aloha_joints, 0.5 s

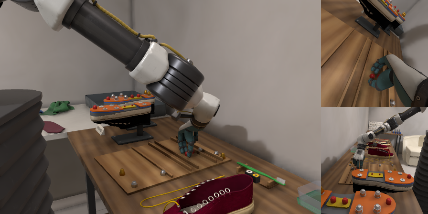R joints -5 54 74 81 -45 -42, 375 -556 23, 0 0 -100, 96 28 0, 23, tips 15 28 124, 23 66 126, 6 65 125, -10 40 66, -21 39 60. Torso joints 419. Base. Camera -530 -368 418, 97 -10 -24, -10 -99 -1
[-0.089, 0.950, 1.292, 1.414, -0.788, -0.734, 0.24, 0.015, 0.028, 0.124, 0.023, 0.066, 0.126, 0.006, 0.065, 0.125, -0.010, 0.040, 0.066, -0.021, 0.039, 0.060, 0.419, 0.000, 0.000, 0.000]

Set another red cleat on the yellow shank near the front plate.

[-0.088, 0.950, 1.292, 1.414, -0.788, -0.734, 0.00, 0.015, 0.036, 0.124, 0.023, 0.055, 0.126, 0.006, 0.056, 0.125, -0.010, 0.040, 0.066, -0.021, 0.039, 0.060, 0.419, 0.000, 0.000, 0.000]
